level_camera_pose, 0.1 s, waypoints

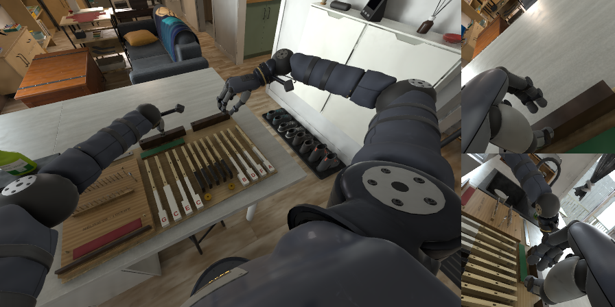R -9 367 471, -42 90 -13, -86 -44 -25, 13, tips 15 33 125, 24 61 125, 7 61 125, -10 41 66, -22 39 60. L -298 519 532, -6 99 11, 46 13 -88, 27, tips 15 -26 125, 24 -68 125, 6 -68 125, -10 -40 66, -21 -39 59. Base. Camera 1500, 0 79 62, 100 0 0
R498592368458590487414456475013t500500500i500500500m500500500r500500500l500500500 L425630383494599511546513412027t500500500i500500500m500500500r500500500l500500500 B500500500

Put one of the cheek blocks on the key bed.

R496592368458590487414456474012t500501500i500499500m500499500l501500500 L424630383494599511546512412027 B500500498
